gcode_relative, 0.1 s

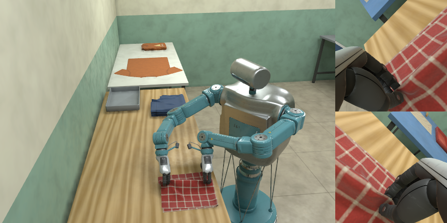R 682 -103 63, 1 2 -100, 65 76 2, 0, tips 16 38 123, 21 53 124, 4 54 124. L 531 26 54, 1 1 -100, -65 -76 -1, 0, tips 16 -38 123, 20 -54 125, 4 -54 124. Base. Camera 1413 667 1018, -62 -63 -46, -71 71 -2

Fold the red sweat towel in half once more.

T1 G91 G1 X0.1 Y0.1 Z8.5 A0.0 B0.0 C0.0 S0.0
T2 G91 G1 X-0.3 Y-0.2 Z6.3 A0.0 B0.0 C0.0 S0.0
